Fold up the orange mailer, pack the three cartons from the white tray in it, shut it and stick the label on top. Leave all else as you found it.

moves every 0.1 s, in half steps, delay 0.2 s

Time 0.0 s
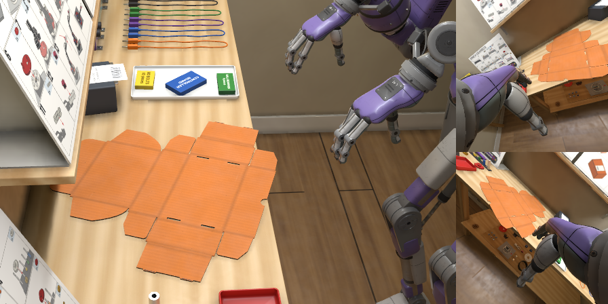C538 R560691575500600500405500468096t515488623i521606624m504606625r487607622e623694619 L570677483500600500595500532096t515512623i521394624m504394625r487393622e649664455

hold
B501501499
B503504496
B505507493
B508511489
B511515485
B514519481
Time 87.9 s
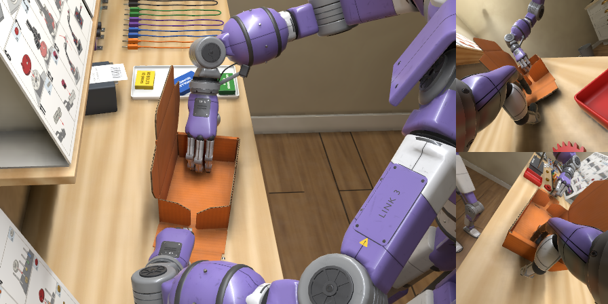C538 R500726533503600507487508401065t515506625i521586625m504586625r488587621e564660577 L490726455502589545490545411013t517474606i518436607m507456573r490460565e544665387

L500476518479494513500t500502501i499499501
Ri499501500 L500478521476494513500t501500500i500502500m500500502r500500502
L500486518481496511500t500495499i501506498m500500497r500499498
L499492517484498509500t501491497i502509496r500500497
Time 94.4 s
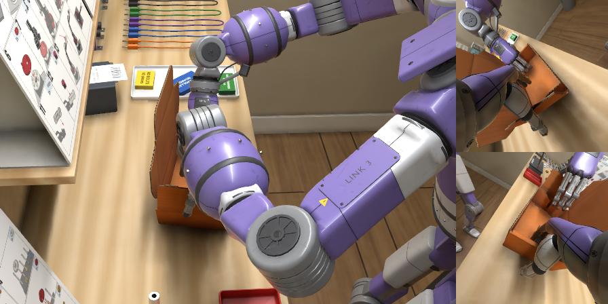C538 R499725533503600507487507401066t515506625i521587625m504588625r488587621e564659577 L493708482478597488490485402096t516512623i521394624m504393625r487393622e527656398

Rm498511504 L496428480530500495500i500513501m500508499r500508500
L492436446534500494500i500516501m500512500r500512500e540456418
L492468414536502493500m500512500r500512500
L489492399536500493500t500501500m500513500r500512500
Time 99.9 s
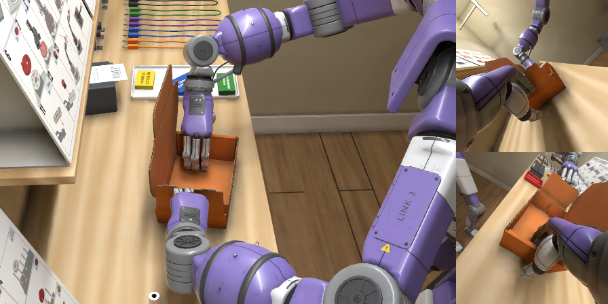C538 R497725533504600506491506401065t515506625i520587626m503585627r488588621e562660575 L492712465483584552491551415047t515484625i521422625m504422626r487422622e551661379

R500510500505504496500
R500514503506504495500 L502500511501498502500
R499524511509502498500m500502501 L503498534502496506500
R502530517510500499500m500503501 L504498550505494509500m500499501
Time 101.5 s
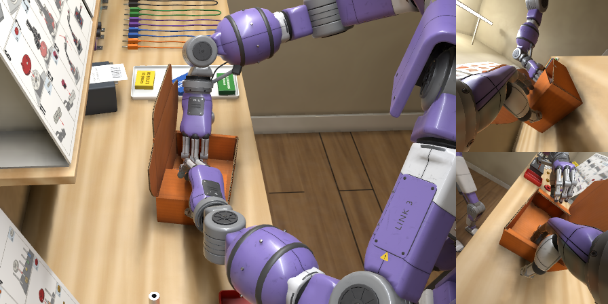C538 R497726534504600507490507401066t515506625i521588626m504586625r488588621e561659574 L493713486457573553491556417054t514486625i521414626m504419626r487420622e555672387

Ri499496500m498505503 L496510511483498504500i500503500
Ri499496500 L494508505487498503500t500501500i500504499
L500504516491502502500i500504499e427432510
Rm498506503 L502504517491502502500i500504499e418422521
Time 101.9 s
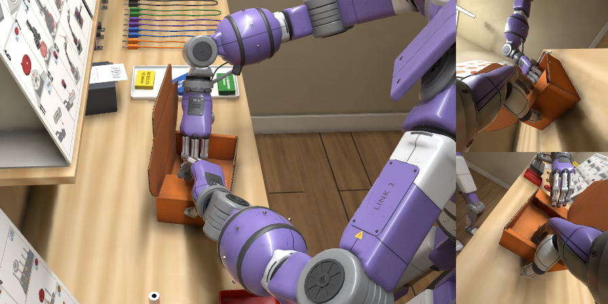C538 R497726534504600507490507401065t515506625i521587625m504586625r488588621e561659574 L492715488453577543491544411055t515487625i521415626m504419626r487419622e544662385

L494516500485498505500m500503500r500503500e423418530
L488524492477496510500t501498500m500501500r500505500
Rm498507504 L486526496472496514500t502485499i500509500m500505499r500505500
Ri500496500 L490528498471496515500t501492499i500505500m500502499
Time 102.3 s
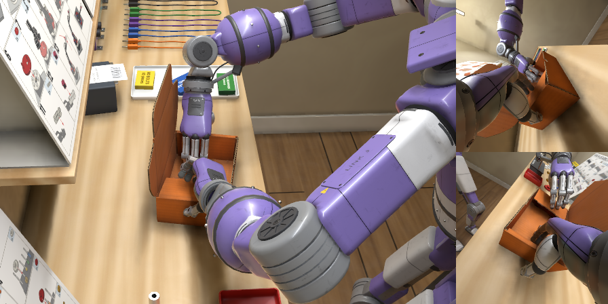C538 R497726534504600507490507401065t515506625i520587625m504586625r488588621e561659575 L492716489449578536490536407054t514488625i521418625m504421626r487421622e528646389

L486526496469496516500t501494499i500506500m500503499r500504500
L486526496472496516500t500497500i500506500m500504500r500505500
Ri501501500m498507504 L488524495476498518500t500497500
Ri501503500 L489518494482498519500t500497500i500505500m500503500r500503500
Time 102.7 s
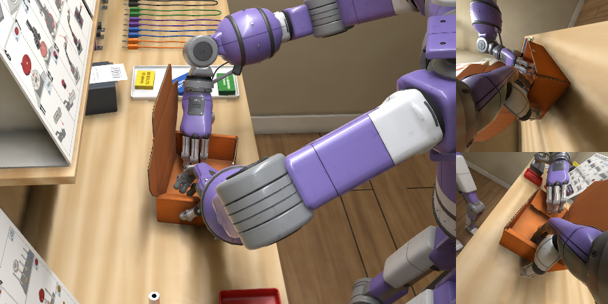C538 R497725534504600507490507401064t515506625i520584625m504586625r488588621e562659574 L490720487439577519490515402042t516480624i521422625m504424625r487426622e517636399

L489514494488498516500t500496500i500505500m500503500r500503500e496508511
Ri500502500m497508504 L493510492492500515500t500496500i500506500m500503500r500503500e504516499
L495508491493500514500t500495499i500507499m500504499r500503500e508516493
Ri500501500 L495504494495500510500t500494499i499508499m500504500r500503500e506514492
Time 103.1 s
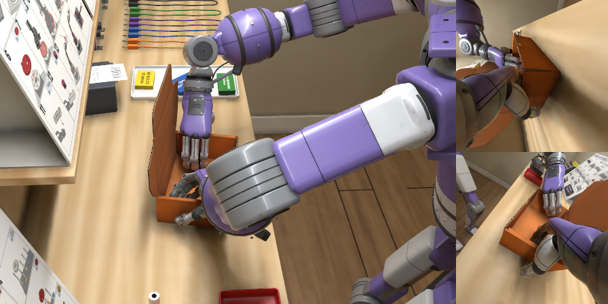C538 R497725534504600507490507401065t515506625i521586625m504587625r488588621e562659575 L488723486430570509490503401034t516476624i521426625m504428625r487431622e514635405

L494502500500500506500t500493499i499509499m500504500r500503500e506512492
Rm497508503 Lt500493499m500504500r500503500e505506493
Lt500493498i500511498m500505499r500503500
Lt500493498i500512498m500506499r500503500
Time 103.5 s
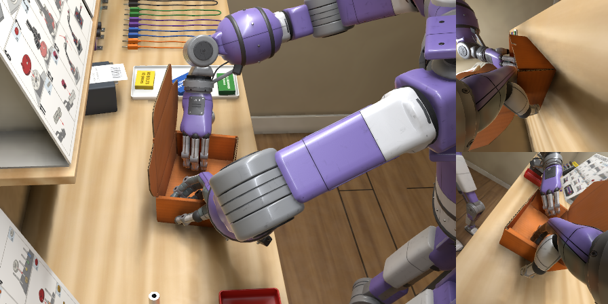C538 R497725534504600507490507401066t515506625i521587625m504587625r488588621e562660575 L488723485425566508489500401024t516469623i521428625m504432625r487434622e515638404

Lt501493498i500513497r500503500
Lt501493498i499513497m500506498
L493502495t501491497i499513497
Rm496507504 L493504495t501490497i499514497
L495512494498498504500t501490497m501506498e505512496
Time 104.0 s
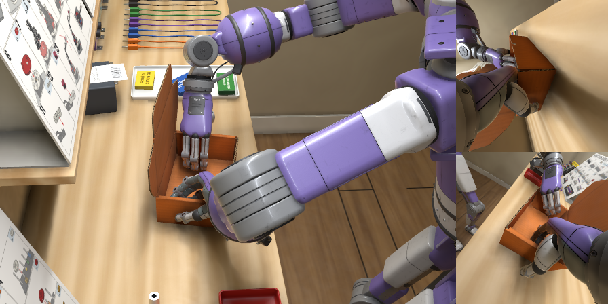C538 R497725534504600507490507401066t515506625i521587625m504588625r488588621e562659575 L488723485425566509489500401019t516466622i521430626m504434625r487438622e515638404

L495518491497498508500t501489496i500515496e509524495
Rm497507504 L494526490495498507500t501492498i500513497e510526496
L494532487494498502500t501494498i500512497m500505498e509524498
L494536487494498500500t501495499i500511498m500505499e506520500
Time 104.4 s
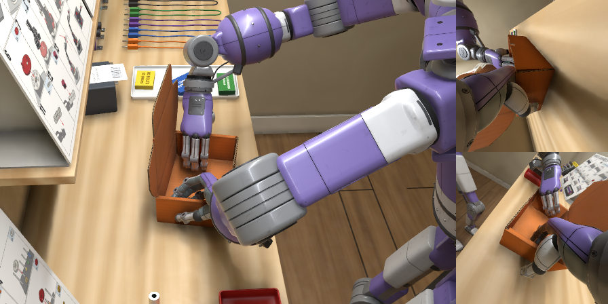C538 R497725534504600507490507401066t515506625i521587625m504587625r488588621e562659575 L488724485423563508489499401018t515465622i521430626m504434625r487438622e516640403

L493534485494498500500t502495499m500504499
Rm497507503 L490518488498498501500t502496499i501510498r500502499
L489508491501498502500m501504499
L488516489498498501500t502496499
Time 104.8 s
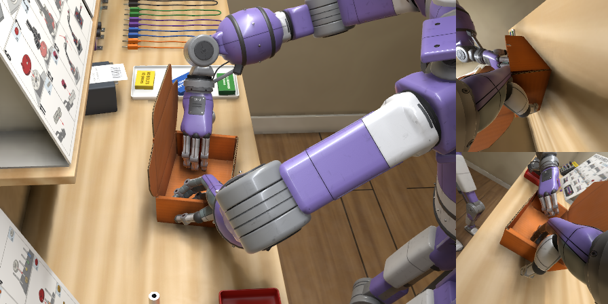C538 R497725534503600507490507401066t515506625i521587625m504587625r488588621e562660575 L488725485421561508489498401020t514466622i520430625m503434625r487438622e517643403

L490526488494498502500t501497499
Rm498507503 L491532484493498501500
L491534484493498498500
Rm498506503 L490534482
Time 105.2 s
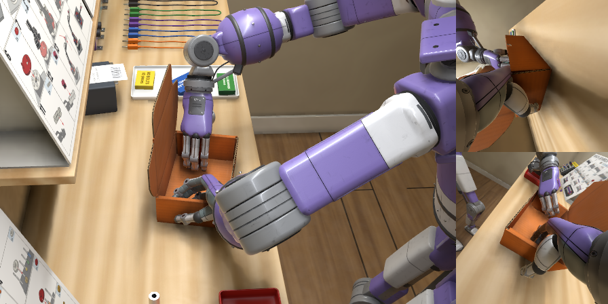C538 R497725534503600507490507401066t515506625i521587625m503588625r488588621e562660575 L488725485421560508489498401020t515467623i520430625m504434625r487439621e517643403

hold
L491534481496498501500
hold
hold
L490512488499498498500t502493498i501512498
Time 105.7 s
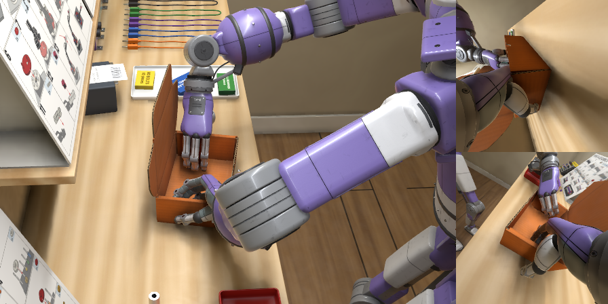C538 R497725534503600507490507401066t515506625i521587625m504588625r488588621e562660575 L488725485422562508489498401021t514467623i520430625m504434625r487439621e517642403

Rm498505504 L489494491506498495500t503482494i501518496m501508498r501502499
L491490492515498493500t504474488i500524493m501511496r501504499
L492492494523498490500m500512496
L496494495527500492500t502474488i499523492m500513495
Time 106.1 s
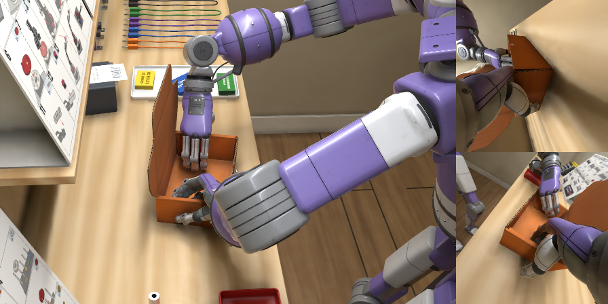C538 R497726534504600507490507401066t515506625i521587625m504587625r488588621e562660575 L487724485424565509489501401018t516465622i521430626m504434625r488438621e517642402

L497494497527500495500i500516494m500510497r500506498
L499496498519500497500t501476489i500510497r500508497
Lt502475488m500509497
Lt502474488i499511497m500510497
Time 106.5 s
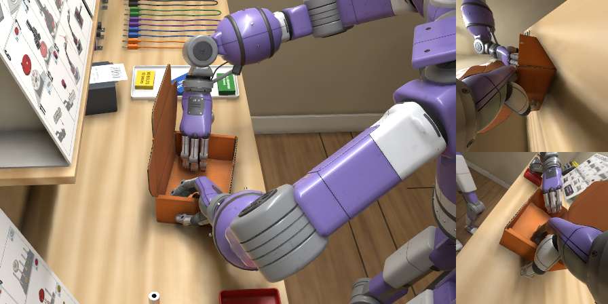C538 R496725534504600507490507401066t515506625i521587625m504587625r488588621e562660575 L487724484428566520490519402005t516461621i521443623m504440624r488438622e522646395

Li499512495m500511496
L497498503501500502500t502476489i499511496m501510496r501507497
L497502503491500505500t501482493i499507498m501509497
L498506504480498507500t500485495i500505499m501507498r501508497
L498510504474498510500t499489496i500504499m500506498r500507497
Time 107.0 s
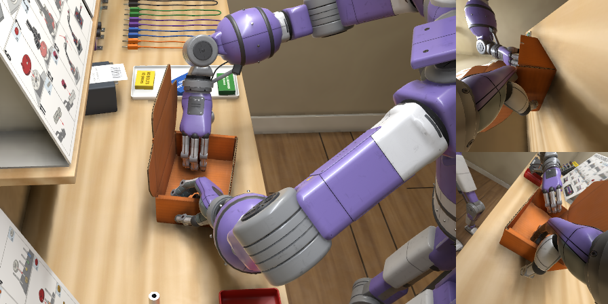C538 R497725534504600507490507401066t515506625i521587625m504588625r488588621e562659575 L487724484427566520489518402004t516461622i521443624m504440625r488438622e523646395

Rm498506503 L498516501472498511500t499490496i500503499m500505498r500505498
L499522498480500507500t499492497i500502499m500504498
L499530496488500505500
L498532494t501493498i500506498r500499501
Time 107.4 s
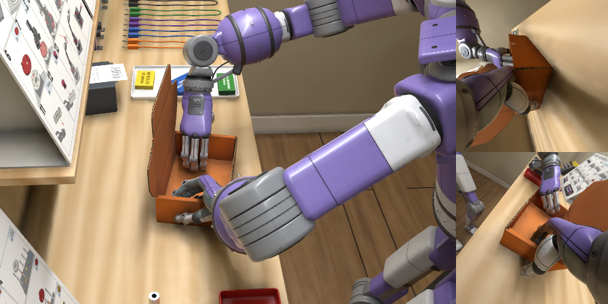C538 R497725534503600507490507401066t515506625i521587625m504588625r488588621e562659575 L487724484423563508489500401005t516461622i521441625m504441625r487441620e518643400

Rm498505503 L498532494497500505500t501494498
L495518497501500507500
L494508500504500510500t502494498i500505498r500501500
Rm498505503 L493514498501500510500m500503499
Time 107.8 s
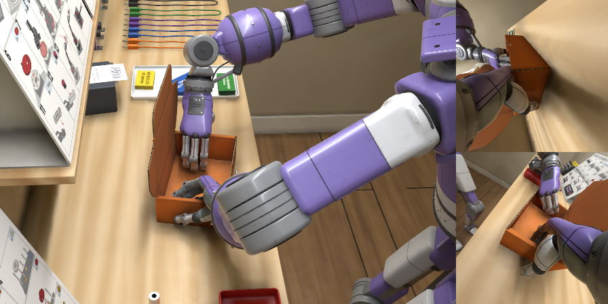C538 R497725534503600507490507401066t515506625i521587625m504588625r488588621e562659575 L487725484423563507489498401005t514462622i521442625m504442625r487440621e517642402

L493524495497500508500
L496530493495500504500
L495534491494500502500
L495534491t501494499
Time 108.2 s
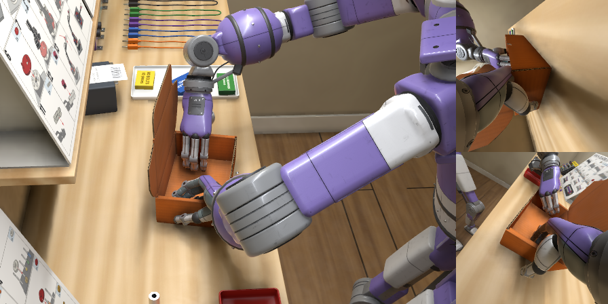C538 R497725534503600507490507401066t515506625i521587625m504588625r488588621e562660575 L487725484422563507490498401006t515462622i521442624m504442625r487441621e517642402

Li500505499
Rm499504504 L495532491
hold
hold
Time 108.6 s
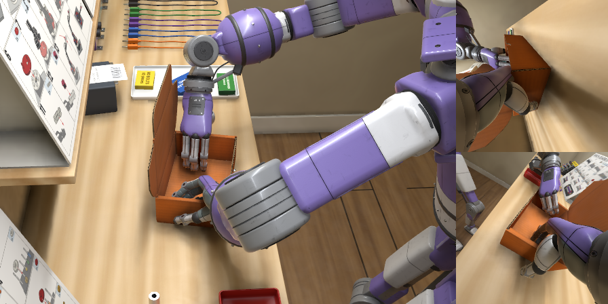C538 R497725534503600507490507401066t515506625i521587625m503588625r488588621e562660575 L487725484424565506490497401006t514462623i521442625m504442625r487441621e517641403

L493508498504500510500t501497499i500502499m500502500
L495482504508500506500t500499500i500501500m500501500
L503452503516502497500t500501500i500499500m500499500r500499500
L514430501521502484500t499502500i500499500m500498499r500498500
L520442496518502481500i500497500m500497500r500497500
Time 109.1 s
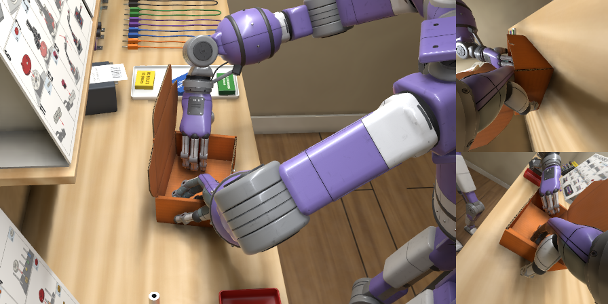C538 R496725534504600507490507401066t515506625i521587625m504587625r488588621e562660575 L487723485425565508490500401008t515464624i521442625m504442625r487441621e517641402

L516458494517502483500t500502500i500497500m500497500r500497500
L510468494515502484500t500509500i500491500m500491500r500491500
L508472491515502484500t501511500i500491500m500491500r500491500
Rm498505503 L500486482514504477500
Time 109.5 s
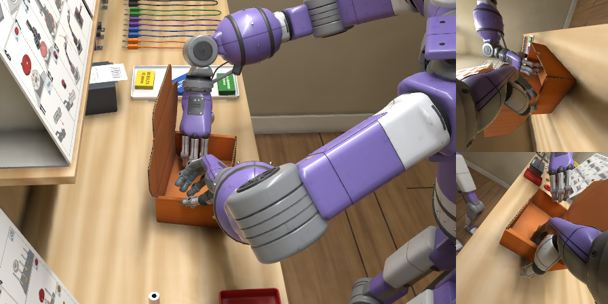C538 R496725534503600507490507401066t515506625i521587625m504587625r488588621e562660575 L492711484434573518490515402013t514466624i521438625m504438625r487438621e521634392

L493500474511508470500t501505501i500496501r500497500
L489510478502508466500
L489512491494508468500i500499500m500499500
L490508501488508471500
